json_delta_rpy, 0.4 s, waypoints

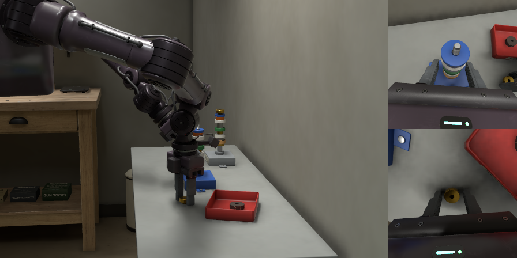R 453 -145 14, 0 0 -100, 19 -98 0, 42. L 553 3 106, 59 -38 -71, -55 -84 0, 52. Base. Camera -101 -1484 467, 39 90 -18, 92 -40 0

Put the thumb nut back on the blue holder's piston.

{"right": {"position": {"x": 0.5, "y": 0.5, "z": -0.3}, "rotation": {"roll": 0.0, "pitch": -0.1, "yaw": 0.0}, "grip": 0.02}, "left": {"position": {"x": -0.1, "y": 0.2, "z": 0.0}}, "base": {"forward": -0.1, "left": 0.0, "turn_left": 0.0}}
